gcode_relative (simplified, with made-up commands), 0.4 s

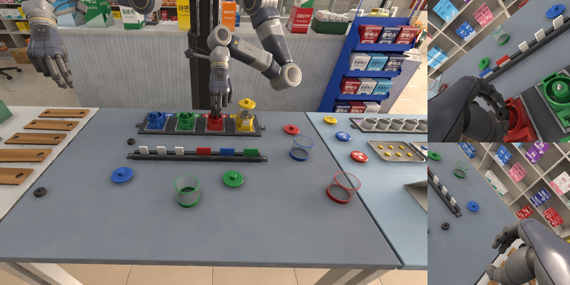R 415 -388 202, 0 0 -100, 94 33 0, 27, tips 15 26 125, 24 68 126, 6 67 125, -10 40 66, -21 39 60. L 356 50 76, 0 0 -100, -100 -6 0, 18, tips 15 -30 124, 24 -64 125, 7 -64 125, -10 -40 65, -21 -39 59. Base. Camera 982 36 445, -77 1 -64, 0 100 2

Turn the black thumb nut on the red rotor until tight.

T1 G91 G1 X0.0 Y0.0 Z0.0 A0.0 B0.0 C0.0 S26.7
T2 G91 G1 X1.1 Y0.6 Z-1.8 A0.0 B0.0 C-25.7 S2.7
T2 M100 (thumb) 0.3 -4.5 -1.4
T2 M100 (index) -0.3 2.8 -0.7
T2 M100 (middle) -0.1 2.3 -0.9
T2 M100 (ring) 0.1 0.1 -2.7
T2 M100 (little) 0.2 -0.7 -2.5
